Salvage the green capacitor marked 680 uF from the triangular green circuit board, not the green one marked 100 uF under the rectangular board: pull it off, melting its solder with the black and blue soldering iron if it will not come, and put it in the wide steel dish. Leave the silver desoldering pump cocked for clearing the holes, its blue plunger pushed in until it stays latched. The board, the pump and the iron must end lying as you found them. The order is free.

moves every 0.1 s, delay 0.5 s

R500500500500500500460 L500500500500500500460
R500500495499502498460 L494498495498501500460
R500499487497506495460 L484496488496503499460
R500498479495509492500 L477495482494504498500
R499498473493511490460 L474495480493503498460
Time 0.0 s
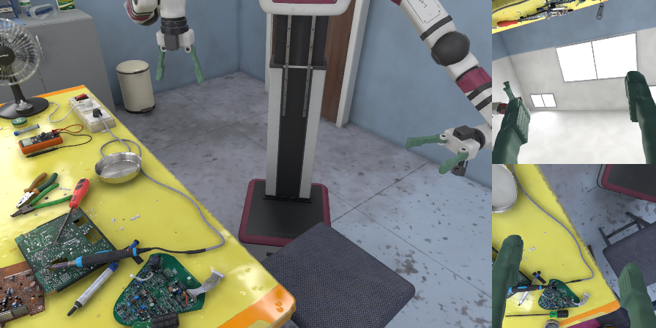C535 R455585478500600500599500487100e424549525 L609615431407507464536505407100e634565482

R499498471492512488467 L474494480493503498460
R500498472492512488500 L474493481492504498462
R500498472492513488500 L475492482492504498500
R500497472492513488500 L475491482493504498500
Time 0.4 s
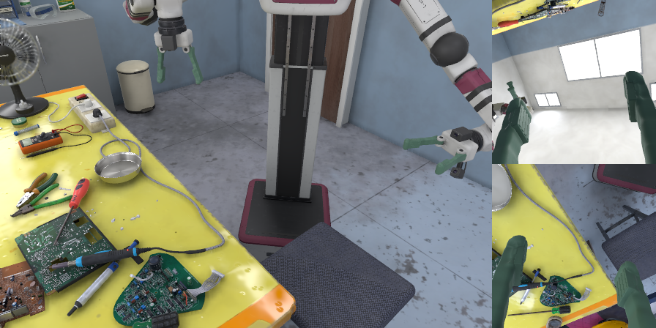C535 R455585473507600496598493479084e424548525 L603614426406506468532499405091e632566480

R500497474492512488500 L474490482492503497500
R500497475492512489500 L474489482492503497500
R499497475491513489500 L475489484492503498500
R499497475491513488500 L475489483492503498500
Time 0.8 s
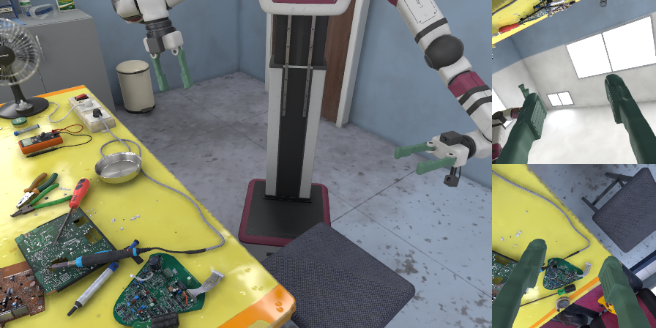C535 R454584462521597484590475465053e424547524 L593611419404505472528488405060e628566476

R499497476492512487500 L474488483492503498500
R499497477492512487500 L474486484491503498500
R499497478492512488500 L475486485491503498500
R499496479493512488500 L475485486492502498500
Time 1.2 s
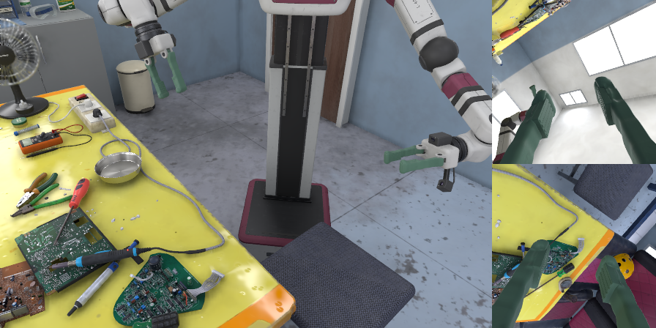C535 R454582450532589468577456453051e424548524 L582607411403505476522476405044e623566473

R498496479493513488500 L475484486492502499500
R498496480492513488500 L475484487491502499500
R498496481492512488500 L475484487491503498500
R498496482493512487500 L475482487491502498500
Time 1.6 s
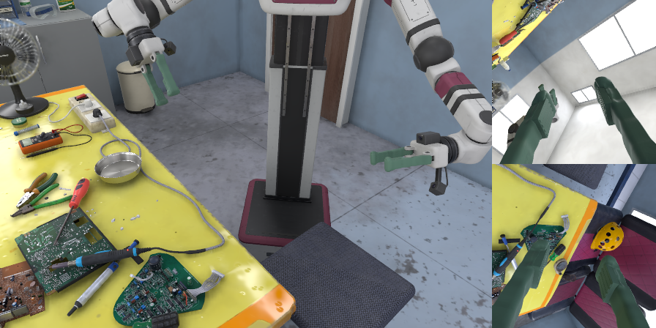C535 R453581438542576449554435447051e426552524 L569600403402505481516462409044e615564466

R498496482493512487500 L475482489491502499500
R498495482493512487500 L476482490491502499500
R498495483493511487500 L476480489491502499500
R497496484494511487500 L475479490491502499500
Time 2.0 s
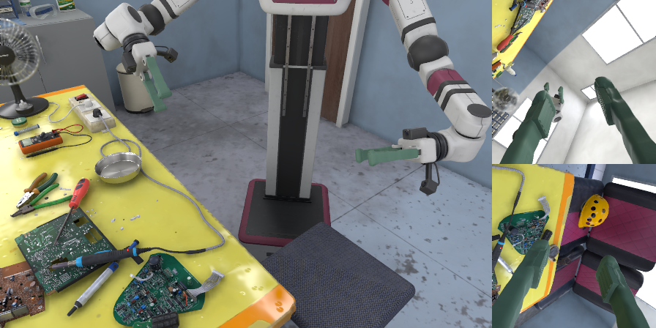C535 R452579429543561434530421447051e429557524 L557593398401505484511449414044e609562462

R497496485494512487500 L475480491490501499500
R497495485494512487500 L476479492490501499500
R497495486494512487500 L477479493491501499500
R497495486494512486500 L477478493491501499500
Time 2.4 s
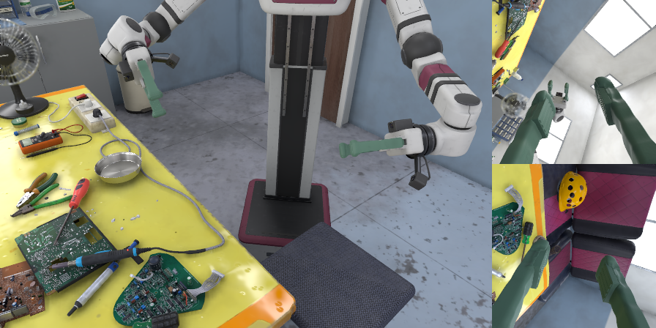C535 R451577421541545421504412452051e433562523 L546585393401504487508438422044e603559458

R497496486494511486500 L477478494491501499500
R496496486494511486500 L476477494490501500500
R496495487494511486500 L477477495490501500500
R496495488495512486500 L477476496491501500500
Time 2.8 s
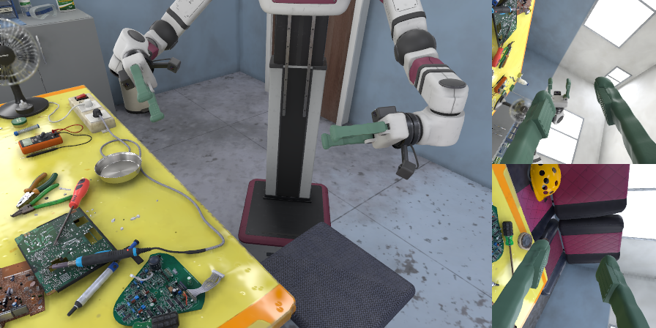C535 R450575415534530411479410461051e438567522 L535576389401504488505427432044e597557456

R497495489495512486500 L478475497491501500500
R497495489495511486500 L478475498490501500500
R496495489496511486500 L478475499490501500500
R495495489496511486500 L478475499491501500500
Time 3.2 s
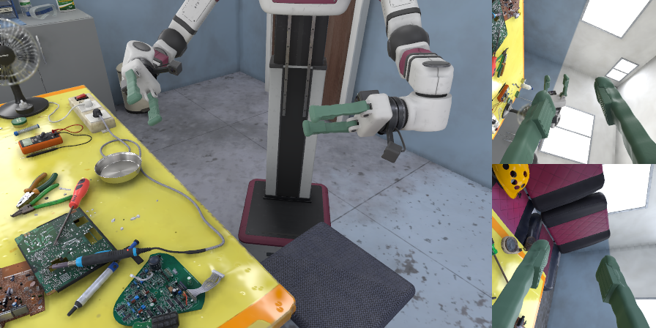C535 R448573408523515404454415475051e445573519 L525566387401503489504418443044e591553453

R495496490495511486500 L479475500491500500500
R496496491496511486500 L479474501490500501500
R496495491496511485500 L481477501491500501500
R495495491496511485500 L483479501492501501500
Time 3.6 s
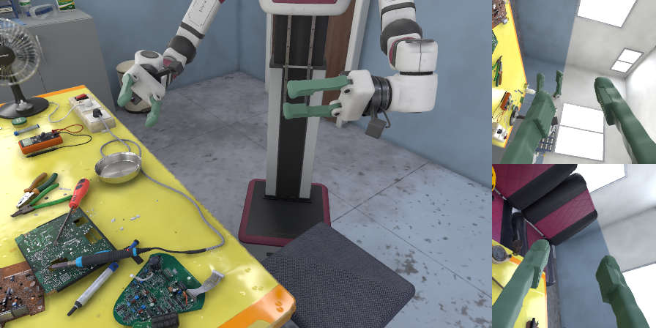C535 R446572404511506401436424488051e450576517 L516556386400502491503411454044e587550452

R496497492497509488500 L489486501495500500500
R497495494497508491500
R497496495498507492500e518504491
R498498496499505492500 L501500500
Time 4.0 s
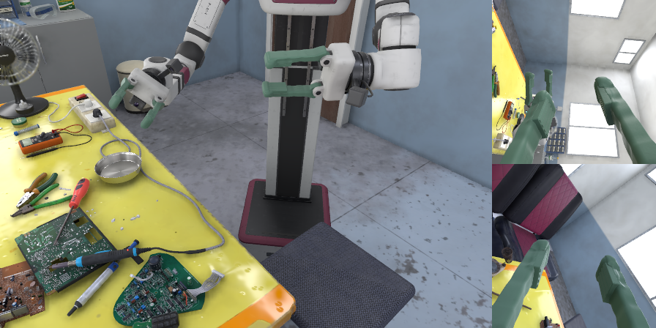C535 R444569399493498400418443507051e459579512 L506544386400499492503405469044e580546450

R498498495499507490500
R496496493498510487500
R495495493497511486500
R494495493498511485500
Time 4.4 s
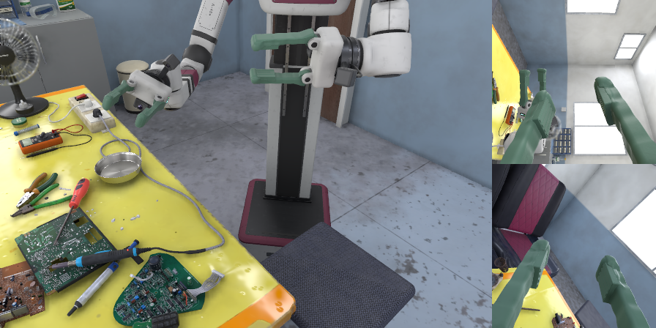C535 R442568396481496402412456519051e463580509 L503540386400499492503404473044e578545450

R494495493498511485500
R494494494498511485500
R496496497499508490500
R499498499500503496500
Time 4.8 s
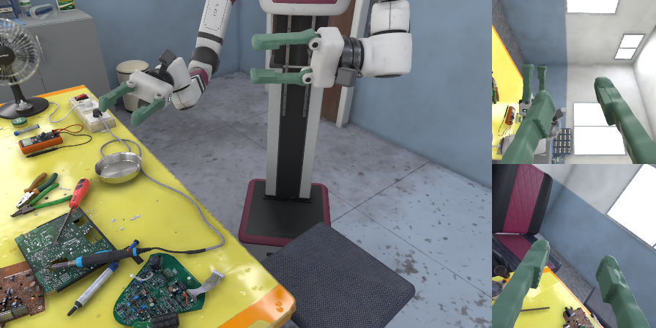C535 R440566393467498406409474533051e470580503 L503540386400499492503404473044e578545450

hold
hold
R497497498500505494500
R494495496500510487500
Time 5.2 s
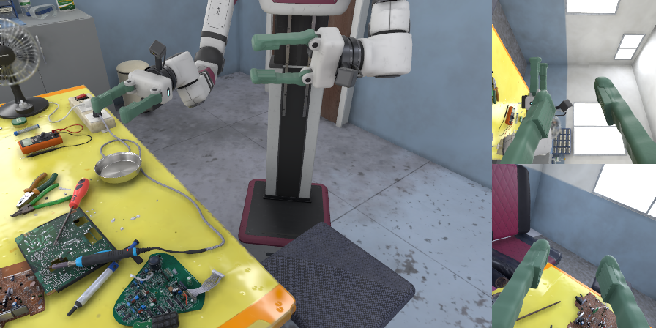C535 R438564391454503411411493545051e473579497 L503540386400499492503404473044e578545450

R494494496500511485500
R494494497500512486500
R493493498501512486500
R493493499501512486500
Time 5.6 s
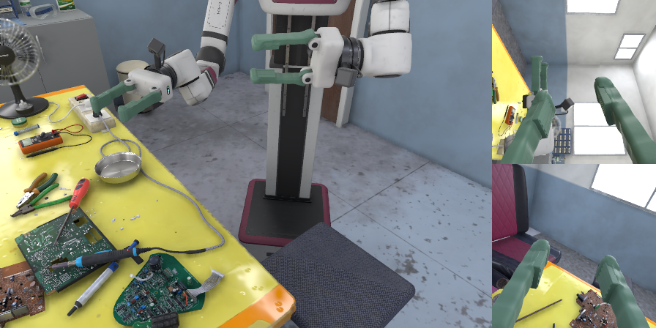C535 R437564391451506413413498549051e474578495 L503540387400499492503404473044e578545450

R492492500502513486500
R493492501504513486500
R493492503504513487500
R493492504505513488500
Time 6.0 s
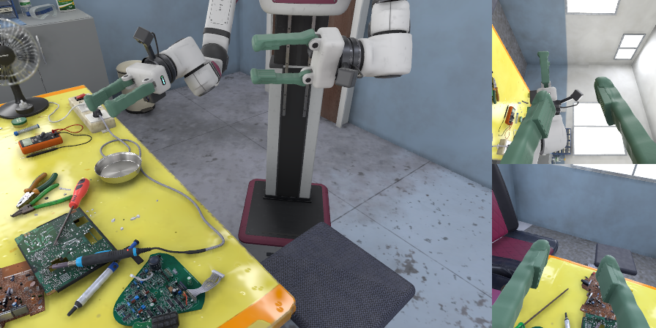C535 R434561389439518423424516563051e477573487 L503540386400499492503404473044e578545450

R492492505507513488500
R492492506508513489500
R493493506509513490500
R494493506509512491500
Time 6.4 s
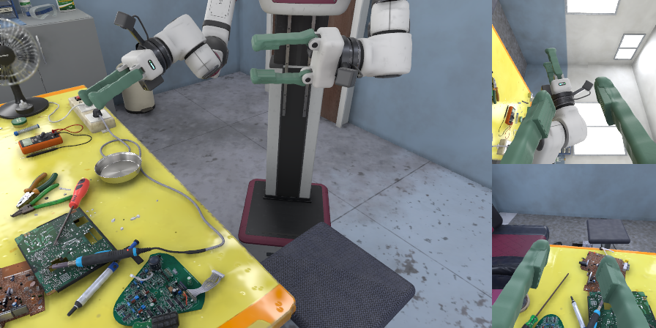C535 R431558389431535436443528577051e477565478 L503540386400499492503404473044e578545450

R496494505507510493500
R497496504505507495500
R498498503503503498500
hold
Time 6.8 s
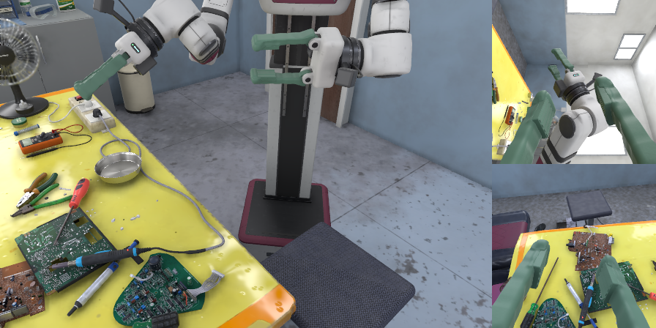C535 R428555392428553455464526589051e476554469 L503540386400499492503404473044e578545450

hold
hold
L500500500
R500501500 L500501500
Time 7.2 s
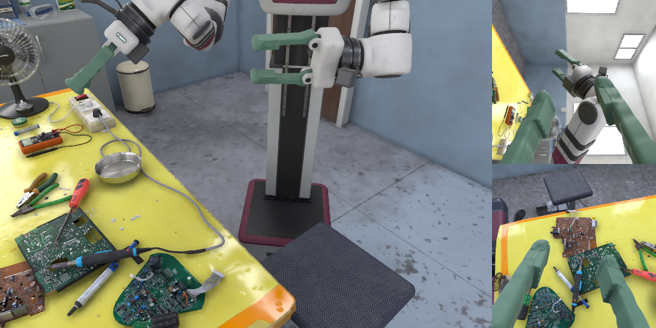C535 R426553393428561467475521595051e475546464 L503540386400499492503404473044e578545450

R500504500e500504499 L500504500e500504500
R500509500e500508499 L500509500e500509500
R500512500e500512499 L500512500e500513500
R500515500e500515499 L500515500e500515500
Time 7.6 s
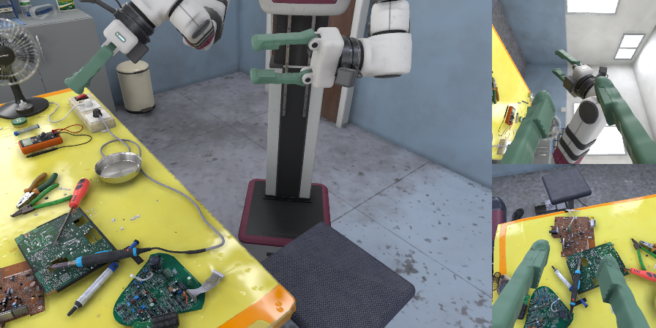C535 R426553394428561468475521595051e475546464 L503540386400499492503404473044e578545450

R500518500e500517500 L500518500e500517500
R500521500e500519500 L500521500e500518500
R500523500e500520500 L500523500e500519500
R500522500e500520500 L500522500e500519500
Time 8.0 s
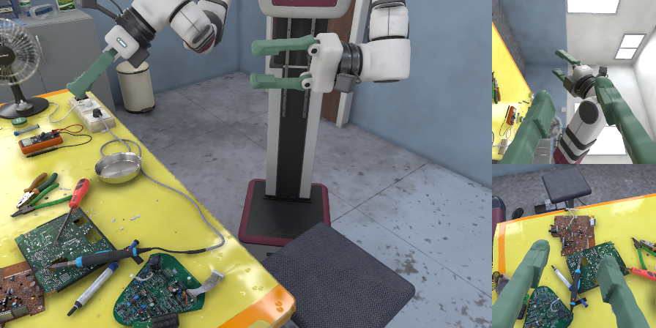C535 R426556394428561468475521595051e475548464 L503543386400499492503404473044e578546450

R501519500e500519500 L500519501e500519500
R501517501e500518500 L500517501e500518500
R500516501e500517499 L500516500e500517499
R500518501e500518499 L500518500e500518499
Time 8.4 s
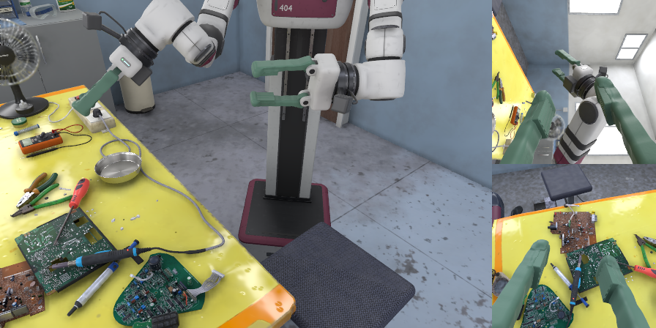C535 R426565393428561468475521595051e475556464 L503552386400499492503404473044e578554450

R500518500e500518499 L500518500e500519500
R500519500e500518499 L500519500e500519500
R500519500e500518499 L500519500e500519500
R500518500e500518499 L500518501e500519500
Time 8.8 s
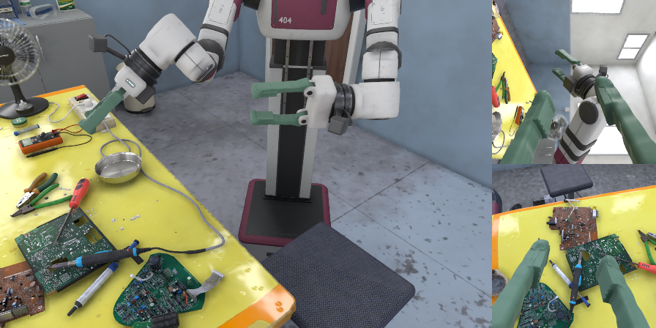C535 R426574393428561468475521595051e476566465 L503561386400499492503404473044e578564450

R500518500e500518499 L500518501e500518500
R500518501e500518500 L500518500e500517499
R500517501e500518499 L500517500e500517499
R500517500e500517499 L500517500e500518499
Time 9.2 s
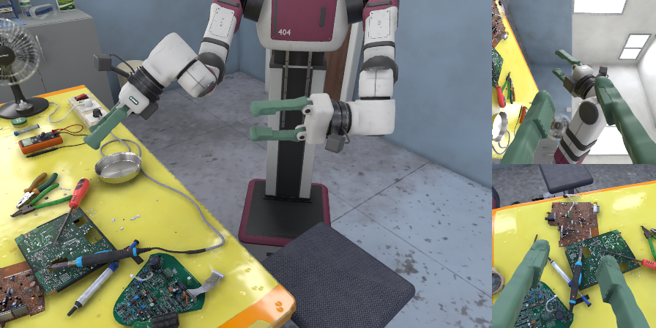C535 R426581393428561468475521595051e476572465 L503569386400499492503404473044e578570450

R500518500e500517499 L501518500e500519500
R500519500e500518500 L501519500e500518500
R500517500e500517499 L500517500e500517499
R500517500e500518499 L500517500e500518499
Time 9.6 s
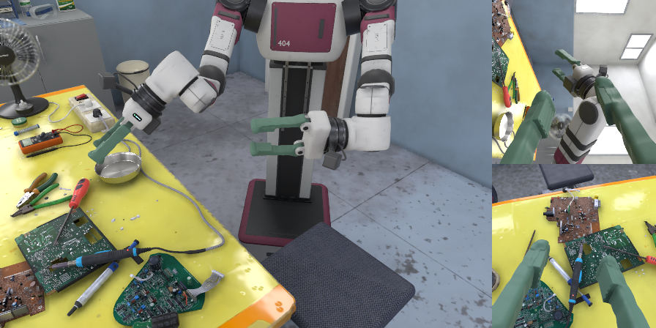C535 R426591394428561468475521595051e476583465 L503578386400499492503404473044e578580450

R500518501e500519499 L500518500e500519500
R500519501e500519500 L500519500e500519500
R500519500e500518500 L500519501e500519500
R500517500e500517499 L500517501e500518500
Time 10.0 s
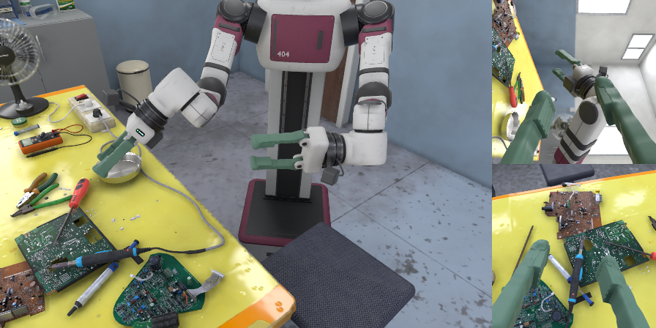C535 R426598393428561468475521595051e476589465 L503585386400499492503404473044e578586450

R500517500e500517499 L500517500e500517499
R500518500e500518499 L500518500e500518499
R500518500e500518499 L500518500e500519500
R500519500e500519500 L500519500e500519500
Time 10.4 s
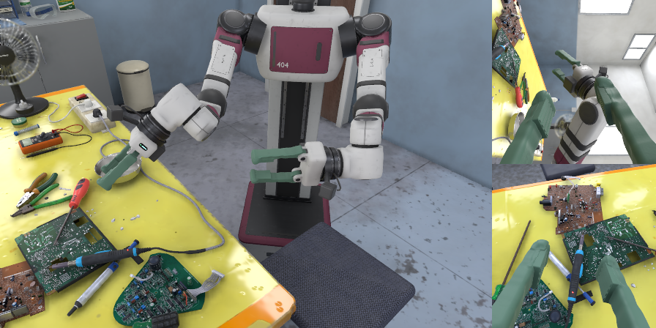C535 R426607393428561468475521595051e476599465 L503594386400499492503404473044e578597450

R500518501e500519500 L500519500e500519500
R500519501e500519500 L500519501e500519500
R500518500e500517499 L500517501e500518500
R500517500e500516499 L500516500e500517499
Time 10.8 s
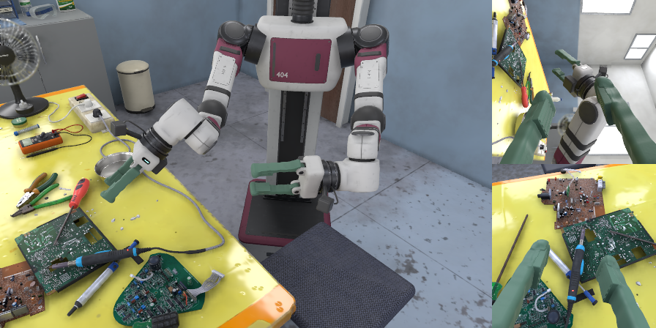C535 R426614393428561468475521595051e476605465 L503601386400499492503404473044e578603450

R500516500e500517499 L500517500e500517499
R500518500e500518499 L500518500e500518500
R500519500e500519500 L500519500e500519500
R500519500e500519499 L500519500e500519500
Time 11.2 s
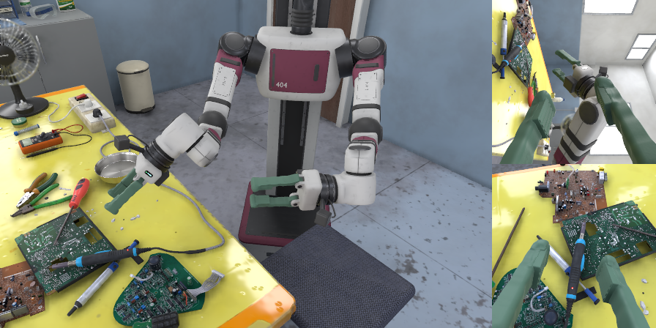C535 R426622394428561468475521595051e475613465 L503609386400499492503404473044e578611450

R500519500e500519500 L500519500e500519500
R500519501e500519500 L500519500e500519500
R500518501e500518499 L500518500e500519500
R501515500e500517499 L500515501e500519500
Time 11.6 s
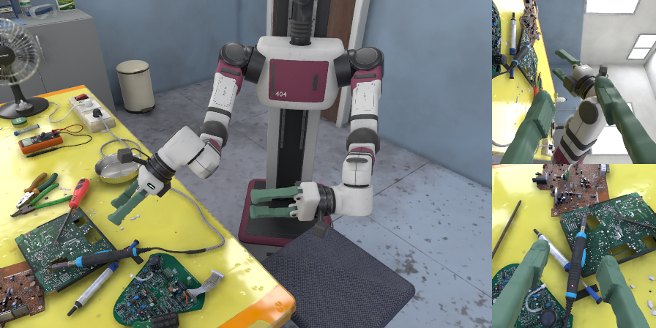C535 R426630393428561468475521595051e475621465 L503617386400499492503404473044e578619450

R500512500e500515498 L500512501e501518499
R500509500e500511498 L500509500e500513499
R500505500e500506499 L500505500e500506499
Le500502500
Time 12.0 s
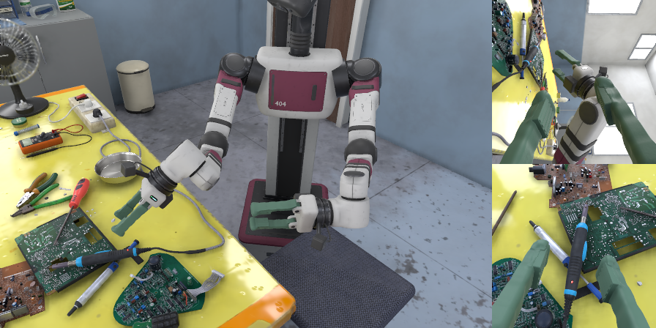C535 R426639394428561468475521595051e475632465 L503627386400499492503404473044e578629450

hold
hold
R500503500500500499482 L500501500
R502512500
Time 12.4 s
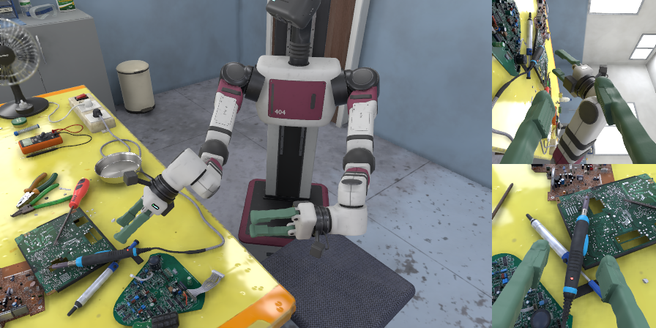C535 R426644393428561468475521595051e475637464 L503631386400499492503404473044e578635450

R503522500
R503528499
R504528499500501500500
R503523500
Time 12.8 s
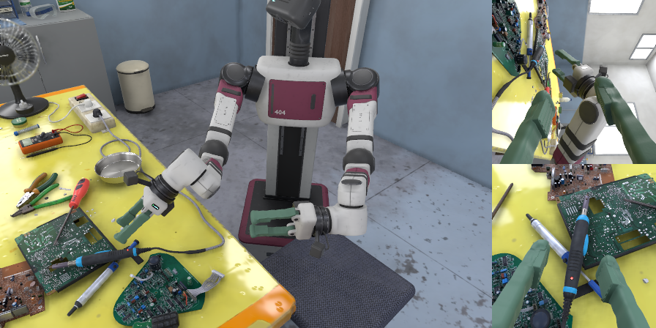C535 R426644393428562468475521595051e475637464 L503631386400499492503404473044e578635450

R501517500
R501514500
R501514500
R500508500
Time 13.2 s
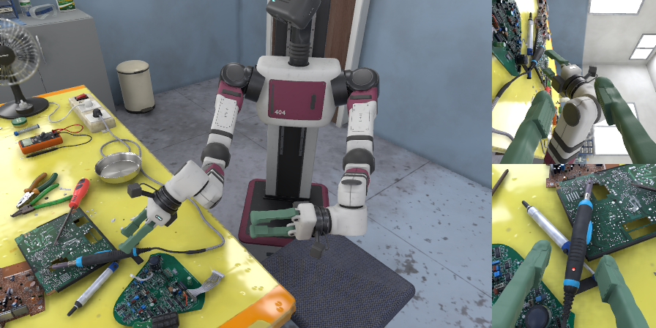C535 R428655393428562468476521595041e477641466 L503631386400499492503404473044e578635450

hold
hold
R500500500500500500466
hold
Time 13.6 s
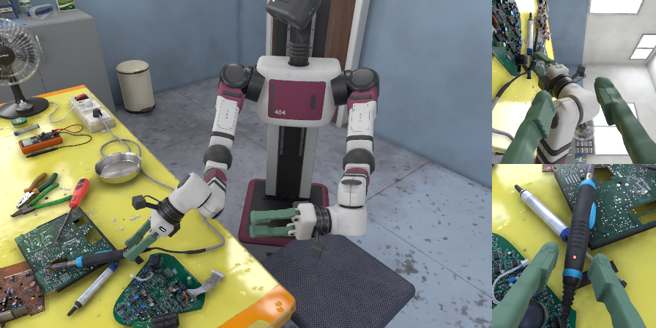C535 R428661393428562469476521595033e478643467 L503631386400499492503404473044e578635450

hold
hold
hold
hold
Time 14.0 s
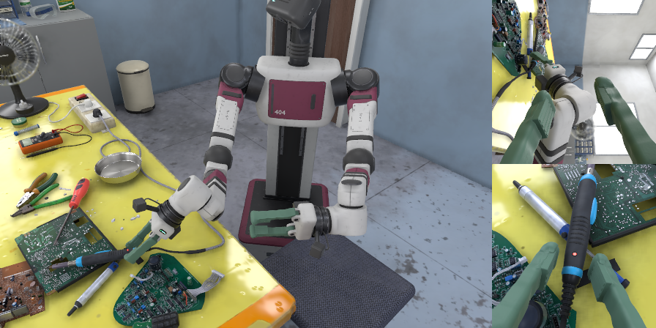C535 R428662393428562469476521595033e478643468 L503631386400499492503404473044e578635450

hold
hold
R500499500
R500493500
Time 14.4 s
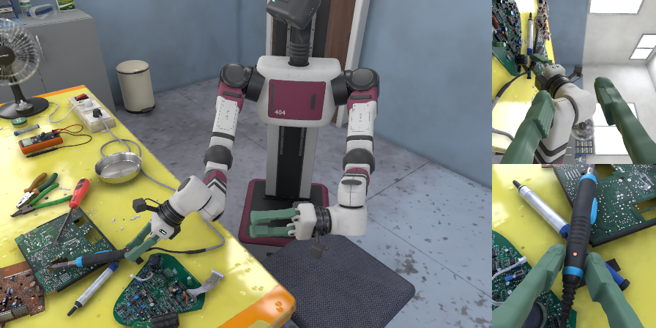C535 R428662393428562469476521595020e478643468 L503631386400499492503404473044e578635450

R500486500
R500480501
R500476501
R500473500
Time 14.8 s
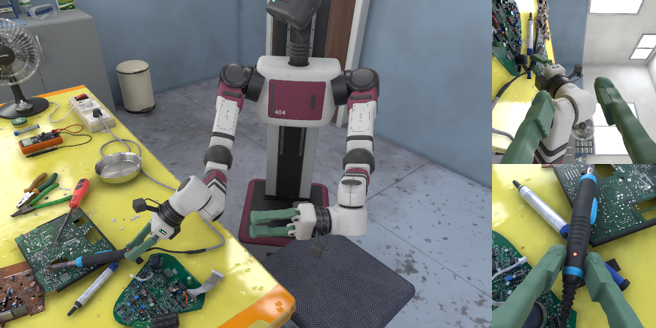C535 R428662393428562469476521595019e478643468 L503631386400499492503404473044e578635450

R500472500
R500475500
R500481500
R500490501
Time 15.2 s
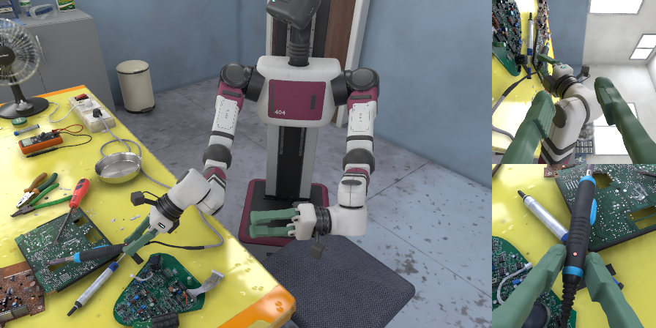C535 R428655393428562468476521595019e477641466 L503631386400499492503404473044e578635450

hold
R500500500
hold
hold
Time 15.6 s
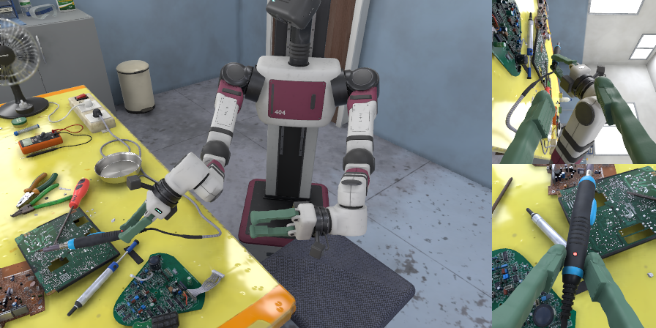C535 R428645393428562469476521595019e477637464 L503631386400499492503404473044e578635450

R511492502497496497500
R523485503494493494500
R531480504493491492500
R536478505492489490500
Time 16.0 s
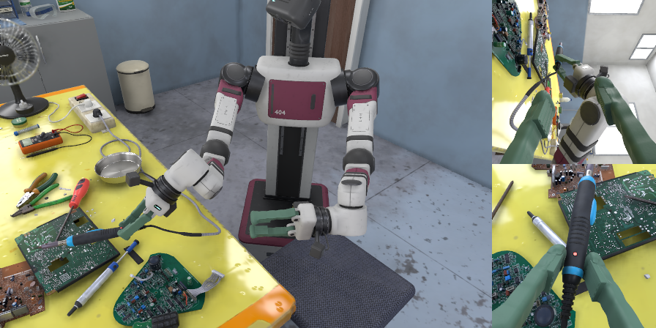C535 R428644393428562469476521595019e476636464 L503631386400499492503404473044e578635450

R539482505491488489500
R539488505491488489500
R539492505491489489500
R539493505491489488500
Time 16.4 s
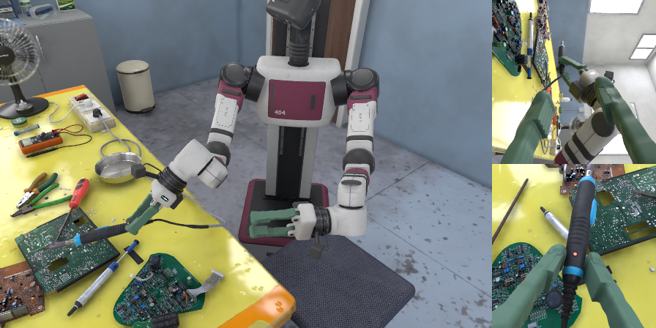C535 R436638394437564457470530590019e478639465 L503631386400499492503404473044e578635450

R540494505491488488500
R540495506491488488500
R540495506491488489500
R539494505491488489500
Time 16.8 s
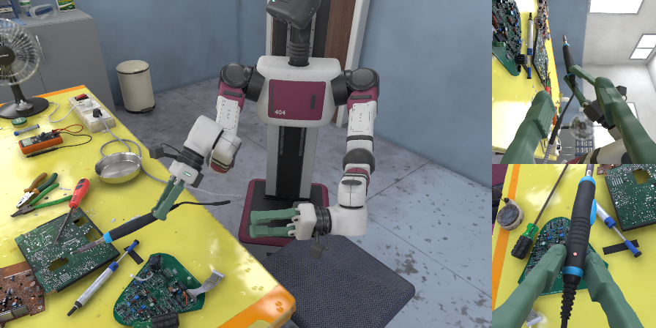C535 R453632396457566438461548579019e481644467 L503631386400499492503404473044e578635450

R539493505491488488500
R537494505491488489500
R530495504493491491500
R521496503495494494500
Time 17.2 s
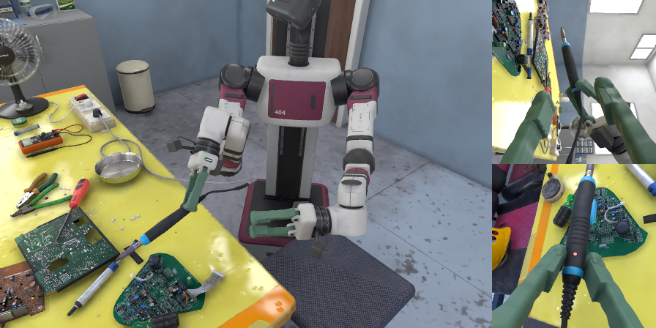C535 R470630398480561424458565563019e487649470 L503631386400499492503404473044e578635450

R512498502497496497500
hold
hold
hold
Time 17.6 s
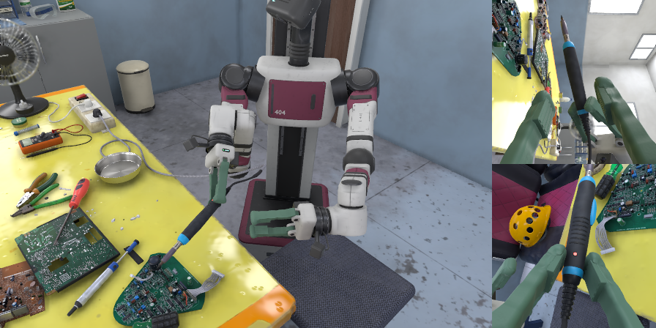C535 R486627400502552415460578547019e493653474 L503631386400499492503404473044e578635450

L488499501500500501494
L475499503500499501500
L470498504
L472498505500499500500
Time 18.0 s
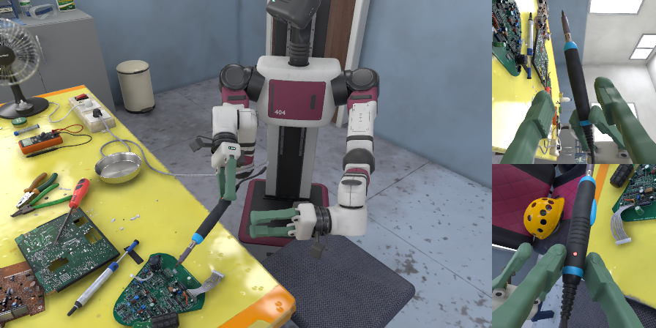C535 R489627401506550414460580544019e494654475 L503631386400499492503404473044e578635450

L477497505
L482498505
L484498505500499500500
L485497506
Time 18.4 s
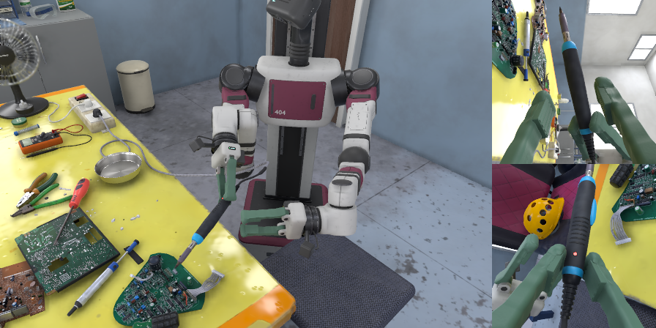C535 R489627401506550414460580544019e494654475 L495631387400498491504404473044e575634450

L486497507
L486497507
L492498503
L497499501
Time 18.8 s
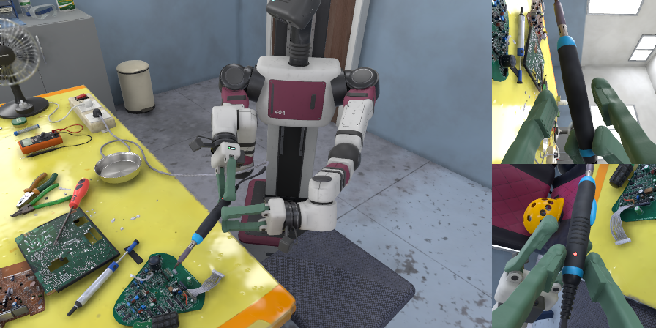C535 R489627401506550414460580544019e494654475 L486630390400498490505404473038e568631451

hold
L501500501500500500462
hold
L500500500
